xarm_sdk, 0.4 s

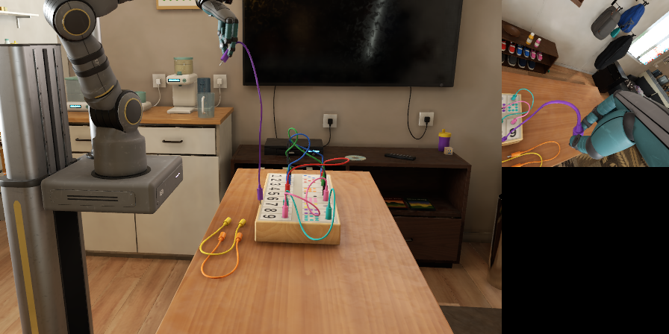R 348 -47 441, 0 0 -100, 63 -77 0, 1, tips 14 30 104, 14 50 105, 6 38 52. Base. Camera 517 -1122 465, -10 96 -26, 99 11 0
arm.set_servo_cartesian([348.4, -47.2, 441.5, -180.0, -0.3, 39.4])
arm.set_gripper_position(15)
arm.move_thumb(13.7, 29.9, 104.3)
arm.move_index(13.8, 49.8, 105.4)
arm.move_middle(5.7, 38.1, 52.4)
base.move(0.0, 0.0, 0.0)

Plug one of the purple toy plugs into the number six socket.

arm.set_servo_cartesian([344.5, -145.7, 441.0, -180.2, 0.0, 26.8])
arm.set_gripper_position(0)
arm.move_thumb(16.0, 45.9, 98.2)
arm.move_index(16.1, 33.7, 99.2)
arm.move_middle(5.6, 38.1, 52.3)
